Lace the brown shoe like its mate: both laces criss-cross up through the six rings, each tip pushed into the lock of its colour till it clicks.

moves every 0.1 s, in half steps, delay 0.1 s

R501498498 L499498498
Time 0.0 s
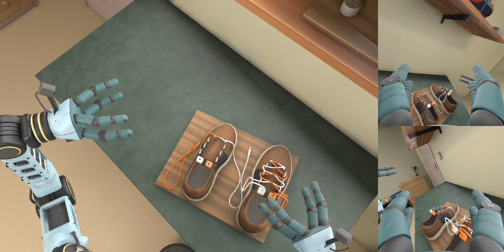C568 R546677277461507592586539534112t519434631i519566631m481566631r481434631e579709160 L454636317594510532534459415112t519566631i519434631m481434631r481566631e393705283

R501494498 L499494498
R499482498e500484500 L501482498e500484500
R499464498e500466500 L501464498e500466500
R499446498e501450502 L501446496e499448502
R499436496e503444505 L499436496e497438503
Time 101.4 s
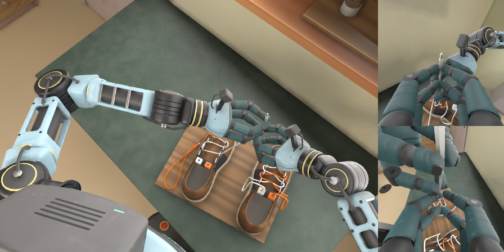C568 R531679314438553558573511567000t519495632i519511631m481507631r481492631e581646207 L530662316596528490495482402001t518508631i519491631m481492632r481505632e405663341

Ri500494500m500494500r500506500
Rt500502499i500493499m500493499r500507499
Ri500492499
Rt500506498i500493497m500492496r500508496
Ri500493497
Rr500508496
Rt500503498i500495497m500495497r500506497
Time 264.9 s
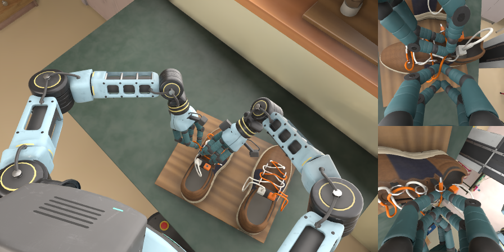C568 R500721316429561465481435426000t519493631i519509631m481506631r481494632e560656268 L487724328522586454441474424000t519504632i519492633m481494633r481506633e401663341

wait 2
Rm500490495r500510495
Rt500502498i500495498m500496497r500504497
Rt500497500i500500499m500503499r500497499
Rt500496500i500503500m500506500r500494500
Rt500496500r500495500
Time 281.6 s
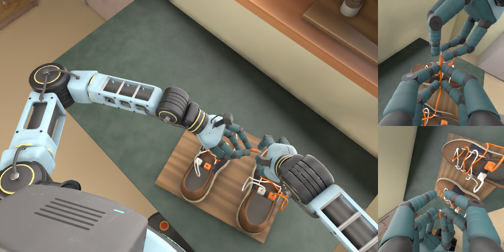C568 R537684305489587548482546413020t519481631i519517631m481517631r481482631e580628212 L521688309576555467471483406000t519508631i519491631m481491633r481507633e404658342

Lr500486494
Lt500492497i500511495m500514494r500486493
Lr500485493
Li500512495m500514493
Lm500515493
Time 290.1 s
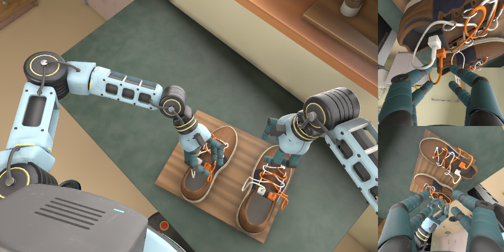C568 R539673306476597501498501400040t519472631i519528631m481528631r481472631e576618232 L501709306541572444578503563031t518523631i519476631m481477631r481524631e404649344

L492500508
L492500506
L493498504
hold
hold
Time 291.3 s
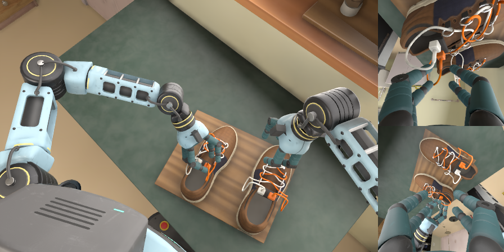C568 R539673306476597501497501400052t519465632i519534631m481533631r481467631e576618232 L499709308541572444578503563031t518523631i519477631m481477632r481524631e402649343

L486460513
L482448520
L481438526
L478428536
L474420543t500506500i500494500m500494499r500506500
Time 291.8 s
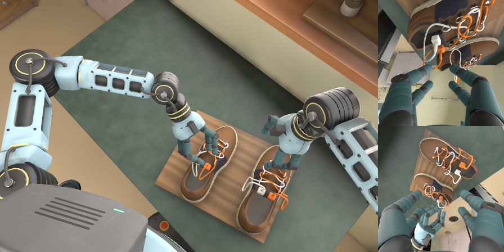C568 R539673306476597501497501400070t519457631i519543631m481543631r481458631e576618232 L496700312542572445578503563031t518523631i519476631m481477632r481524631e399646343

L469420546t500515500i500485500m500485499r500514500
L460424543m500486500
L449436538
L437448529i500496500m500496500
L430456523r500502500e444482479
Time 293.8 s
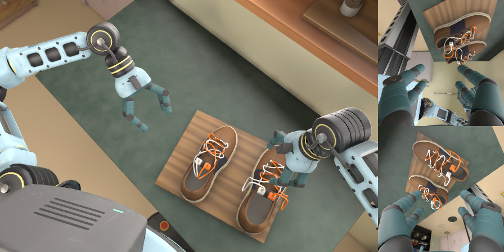C568 R541673296476597502497501400070t519457631i519543631m481543631r481457631e578620222 L465673328542572444578503563060t518538631i519462631m481462631r481537631e370638332

hold
hold
hold
hold
R501500496 L501498496
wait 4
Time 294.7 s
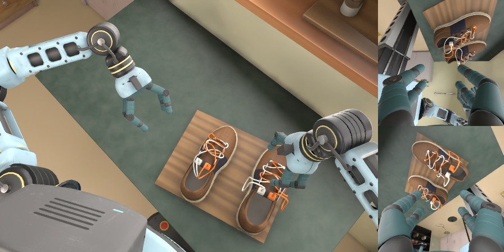C568 R542673295476597501497501400070t519457631i519543631m481543631r481457631e578620222 L465673328541572444578503563060t518538631i519462631m481462631r481537631e371638332

hold
hold
hold
hold
hold
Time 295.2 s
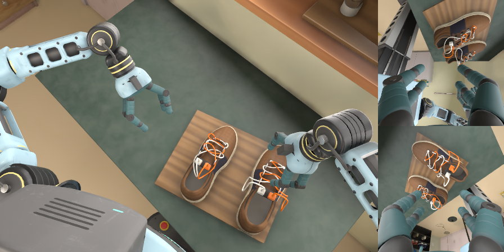C568 R542673295476597501497501400070t519457631i519543631m481543631r481457631e578620222 L465673328541572444578503563060t518538631i519462631m481462631r481537631e371638332

done
